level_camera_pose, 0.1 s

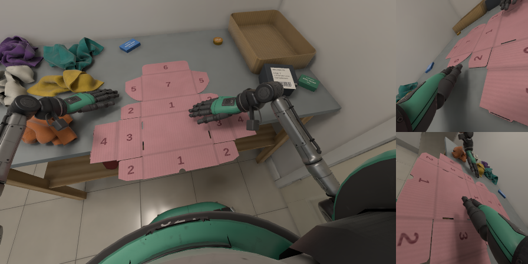R 81 493 319, -4 100 0, -94 -4 33, 29, tips 55 104 74, 26 143 97, 4 154 102, -17 145 98, -39 120 89. L -368 526 378, 11 98 15, -55 18 -82, 29, tips 56 -104 74, 27 -143 97, 5 -153 102, -17 -145 97, -39 -121 88. Base. Camera 1285, 2 86 50, 100 -2 0
R520623330496600500406496533029t500500500i500500500m500500500r500500500l500500500 L408631344511598515445518418029t500500500i500500500m500500500r500500500l500500500 B500500500

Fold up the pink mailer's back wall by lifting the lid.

R519625326491599505402490519029l499502497 Lm500501501l500498497
